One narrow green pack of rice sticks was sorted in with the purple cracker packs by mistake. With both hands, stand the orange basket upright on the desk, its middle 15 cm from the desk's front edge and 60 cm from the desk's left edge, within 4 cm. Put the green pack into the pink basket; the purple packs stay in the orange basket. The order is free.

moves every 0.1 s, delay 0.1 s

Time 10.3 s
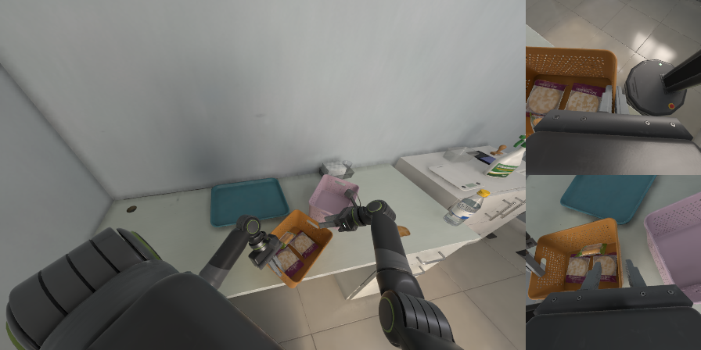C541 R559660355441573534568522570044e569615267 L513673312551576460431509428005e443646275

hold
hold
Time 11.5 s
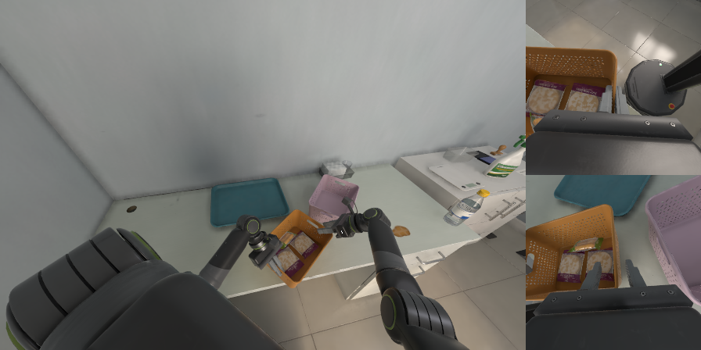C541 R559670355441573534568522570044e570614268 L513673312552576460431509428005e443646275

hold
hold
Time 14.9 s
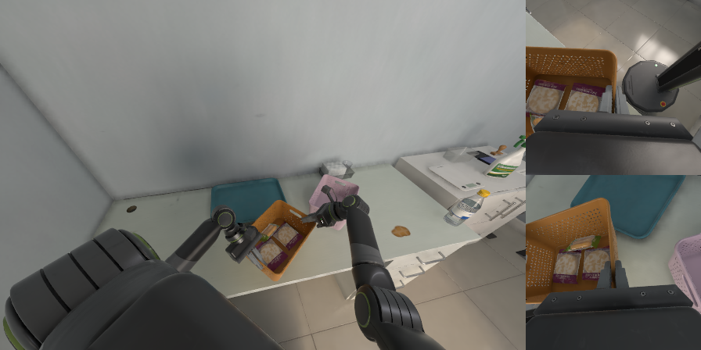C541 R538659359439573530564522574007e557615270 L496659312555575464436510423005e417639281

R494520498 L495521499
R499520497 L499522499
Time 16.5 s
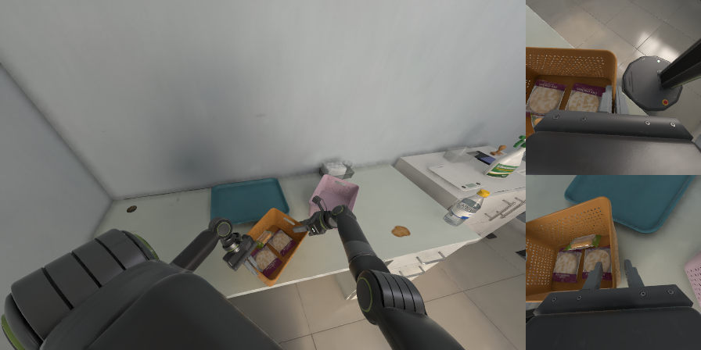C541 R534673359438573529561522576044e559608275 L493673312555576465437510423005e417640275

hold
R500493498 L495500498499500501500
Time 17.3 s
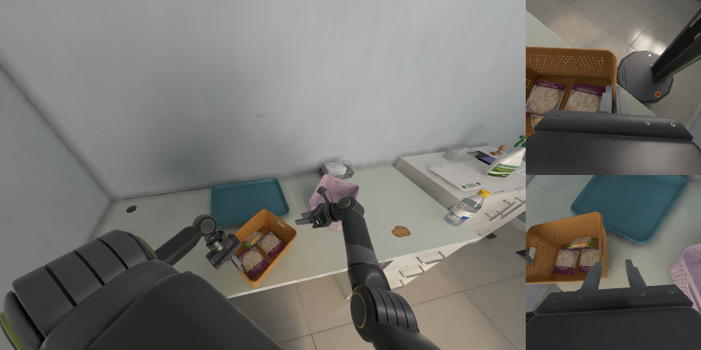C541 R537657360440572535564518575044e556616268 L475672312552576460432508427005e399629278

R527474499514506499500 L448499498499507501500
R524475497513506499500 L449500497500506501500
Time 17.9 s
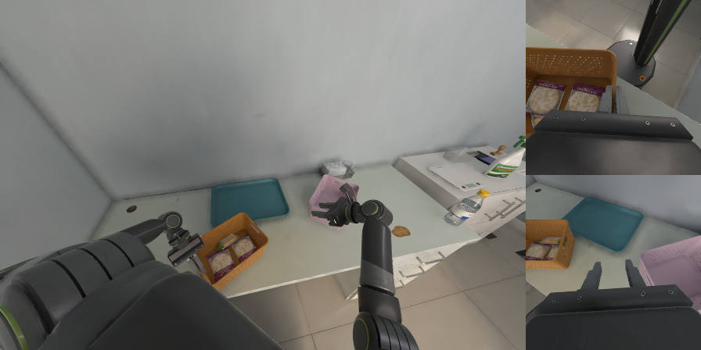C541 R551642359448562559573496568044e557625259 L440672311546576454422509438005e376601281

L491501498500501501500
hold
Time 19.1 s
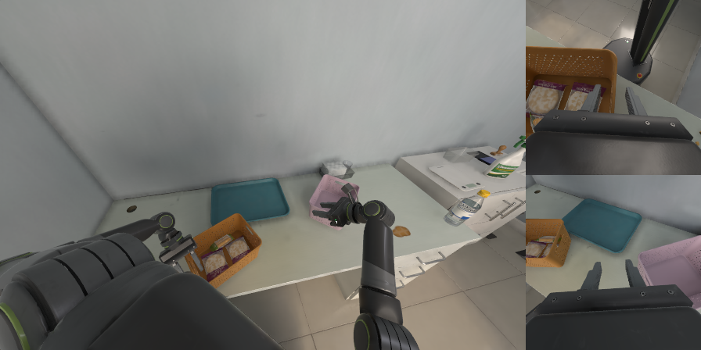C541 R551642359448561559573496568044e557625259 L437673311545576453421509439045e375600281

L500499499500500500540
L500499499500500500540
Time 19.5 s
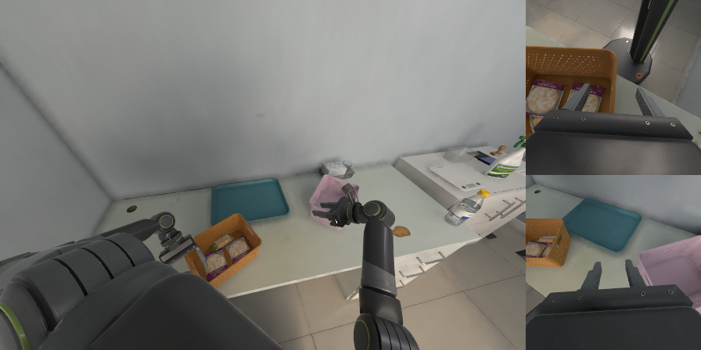C541 R551642359448561559573496568044e557625259 L437673311545576453421509439085e375600281

hold
hold
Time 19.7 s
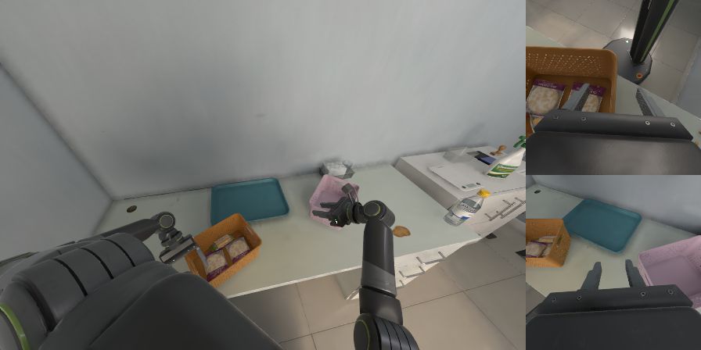C541 R551642359448561559573496568044e557625259 L437673311545576453421509439093e375600281

hold
hold
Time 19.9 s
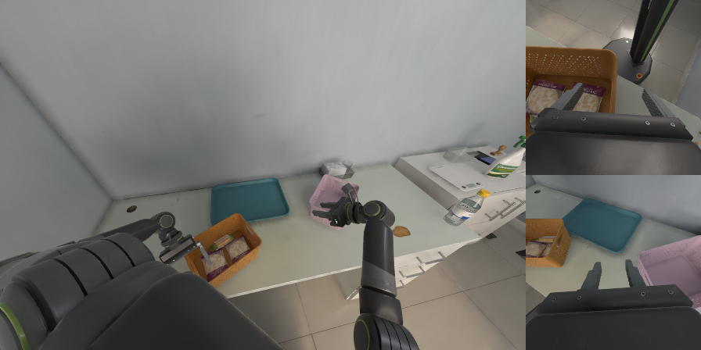C541 R551642359448561559573496568044e557625259 L437673311545576453421509439110e375600281

hold
L500492498
L500479498
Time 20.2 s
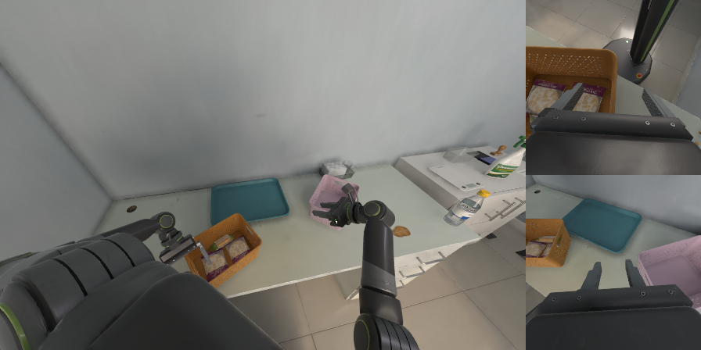C541 R551642359448561559573496568044e557625259 L437673311545576453421509439110e375600281

L502470504503500502500
L507469515508500507500
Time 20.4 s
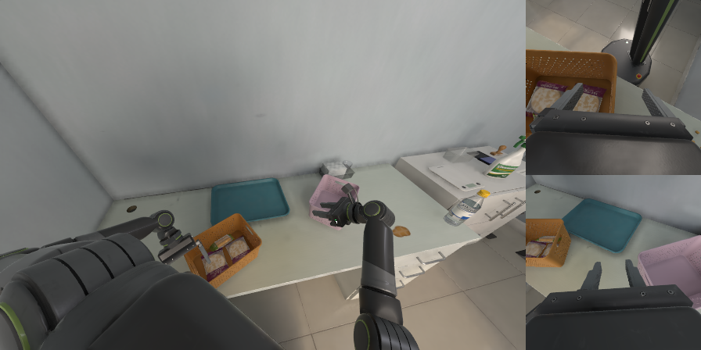C541 R551642359448561559573496568044e557625259 L437669311545576453421509439110e373595283

L512474524511500510500
L514481529513500511500
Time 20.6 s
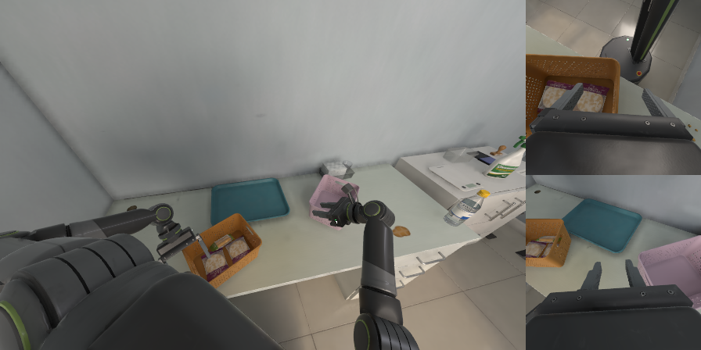C541 R551642359448561559573496568044e557625259 L438662314541580457421508439110e371586288

L514488530514500512500
L513493530514500512500
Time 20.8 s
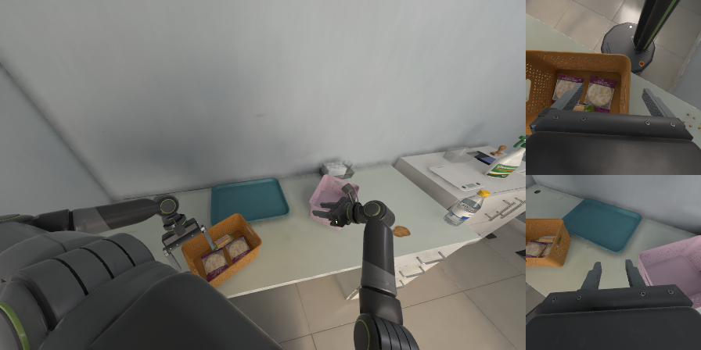C541 R551642359448561559573496568044e557625259 L441658321534587465420507440110e372583294

L513497530514500512500
L513502530514500513500
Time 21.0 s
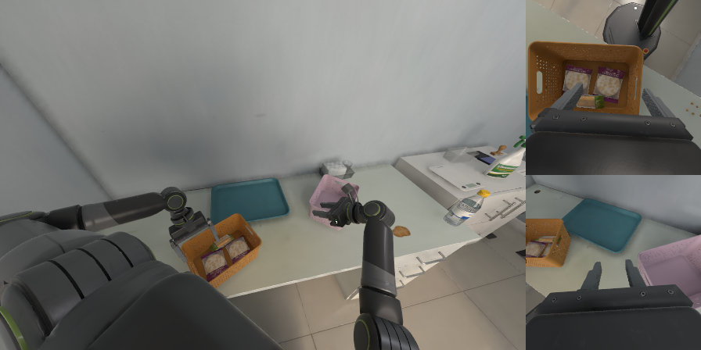C541 R551642359448561559573496568044e557625259 L444656327525593475419506441110e374587297

L513505530514500513500
L513508531514500513500
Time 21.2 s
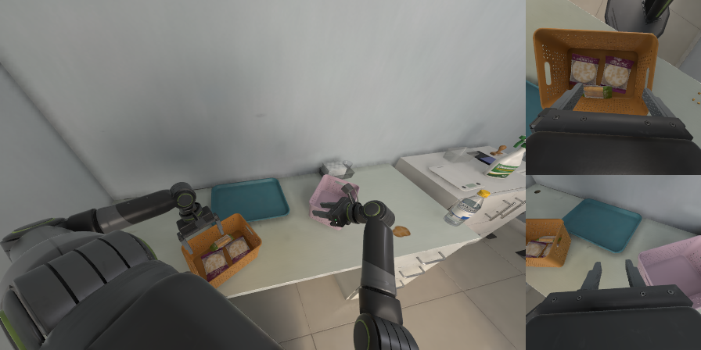C541 R551642359448561559573496568044e557625259 L447657334516598485419505442110e380598298

L512509529513500512500
L511508523511500510500
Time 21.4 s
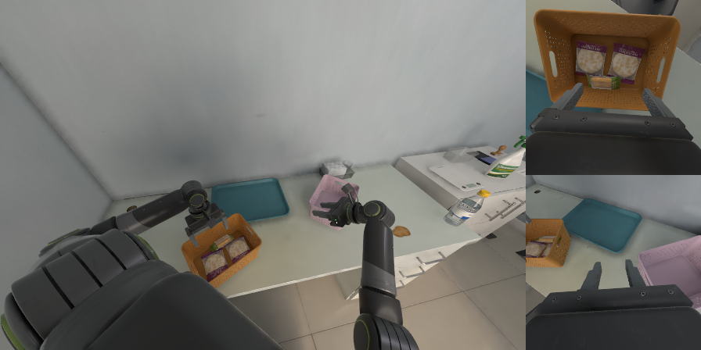C541 R551642359448561559573496568044e557625259 L450659343505600498419503442110e393615299

L507505515508500507500
L503502505
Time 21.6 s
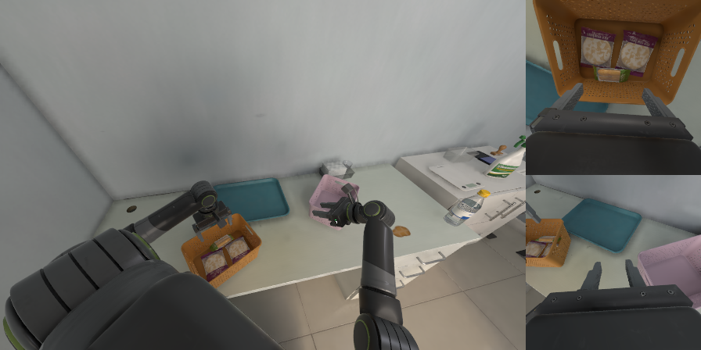C541 R551642359448561559573496568044e556625259 L452660347499600504419502442110e397619299

hold
hold
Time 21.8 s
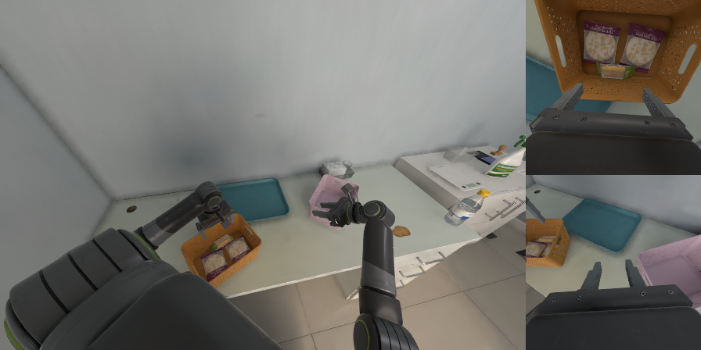C541 R551642359448561559573496568044e556625259 L453661349497600507419501442110e400622299

L500500499
L500505498
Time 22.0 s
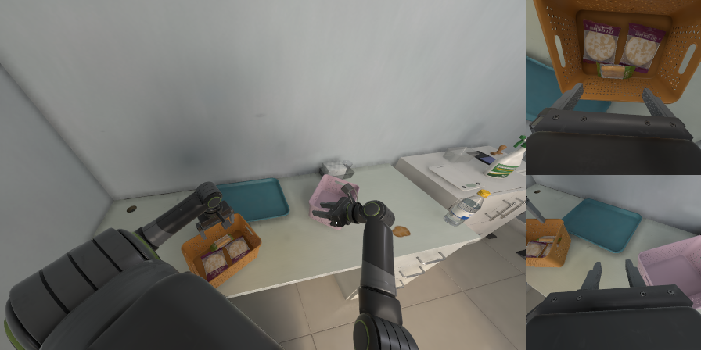C541 R551642359448561559573496568044e556625259 L453661349497600507419501442110e400622299

L500517496499500501500
L499529495499499501500
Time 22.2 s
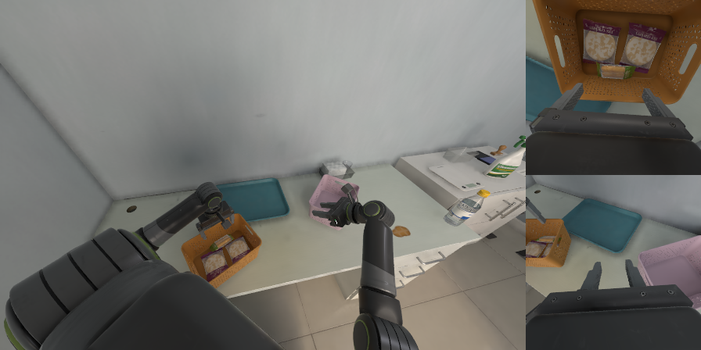C541 R551642359448561559573496568044e556625259 L453662349497600507419501442110e400623298

L499537496
L499538498500500500500
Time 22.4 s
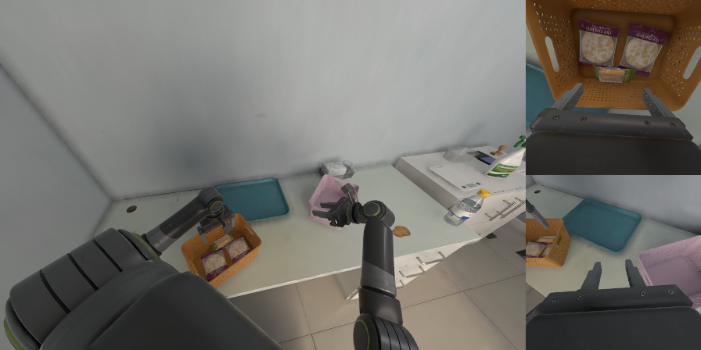C541 R551642359448561559573496568044e556625259 L453669348496600506419500441110e403627295

L499532499
L499525500
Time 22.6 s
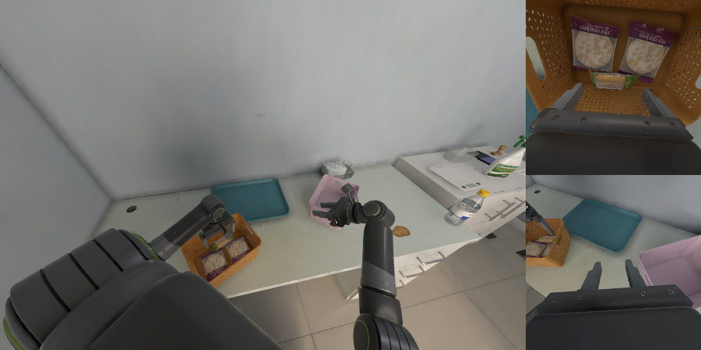C541 R551642359448561559573496568044e556625259 L452677348496600506419500441110e406630290

L500521500
L500516499
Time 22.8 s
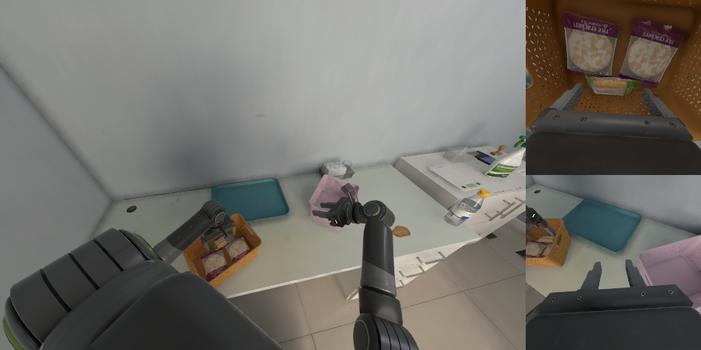C541 R551642359448561559573496568044e556625259 L452683348496600506419500441110e408632288

hold
L500500499
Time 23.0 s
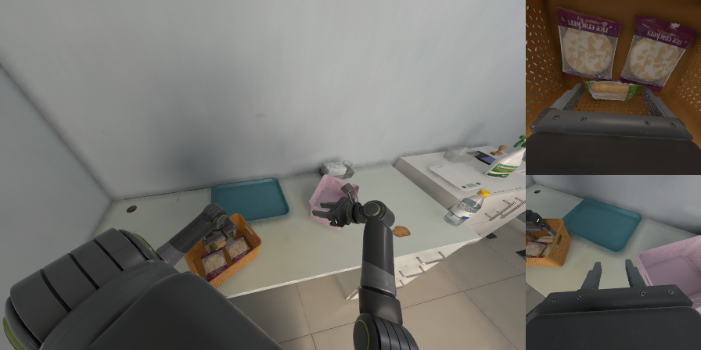C541 R551642359448561559573496568044e556625259 L452688348496600506419500441110e410634287

hold
L500499499
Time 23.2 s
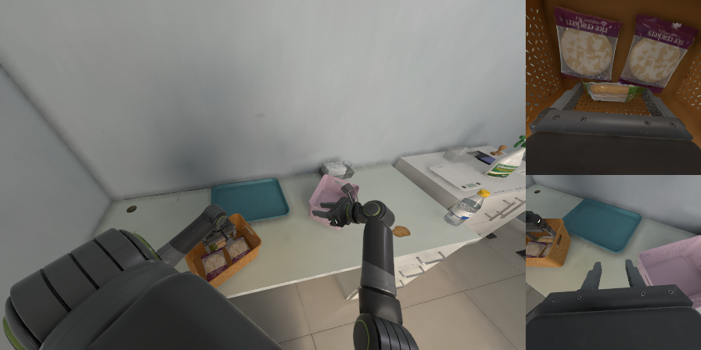C541 R551642359448561559573496568044e556625259 L452688348496600506419500441110e410634286

hold
hold
L500498499
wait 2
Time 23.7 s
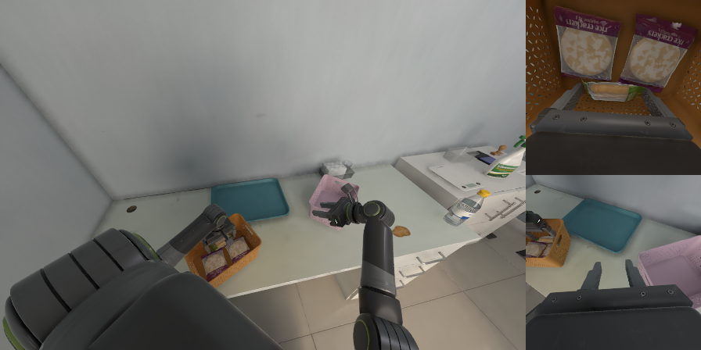C541 R551642359448561559573496568044e556625259 L452688348496600506419500441110e410634287

hold
L500499499500500500476
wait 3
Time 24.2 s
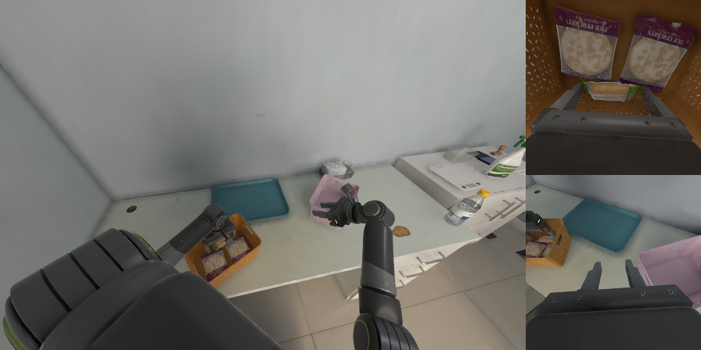C541 R551642359448561559573496568044e556625259 L452688348496600506419500441110e410634287

hold
hold
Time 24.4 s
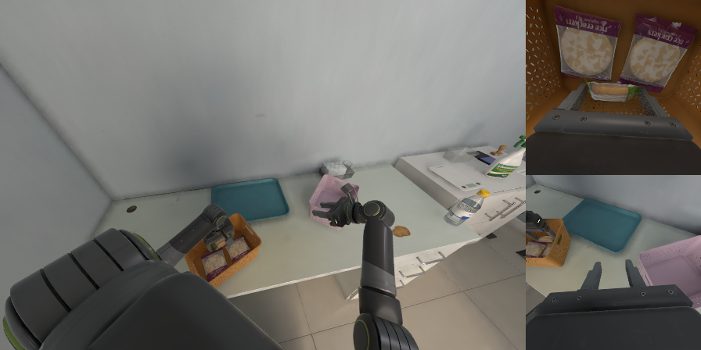C541 R551642359448561559573496568044e556625259 L452688349496600506419500441088e410634287

hold
hold
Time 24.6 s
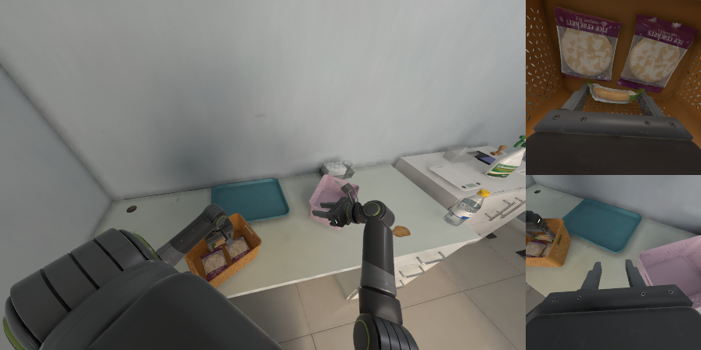C541 R551642359448561559573496568044e556625259 L452688349496600506419500441086e410634287

L500493498
L501480498
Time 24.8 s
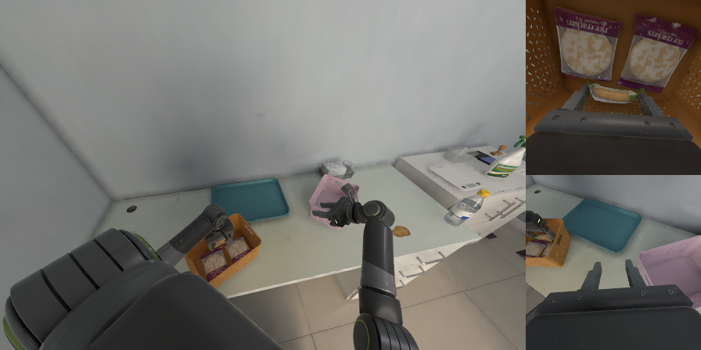C541 R551642359448561559573496568044e556625259 L452687348496600506419500441086e410634287

L501467498
L502458497
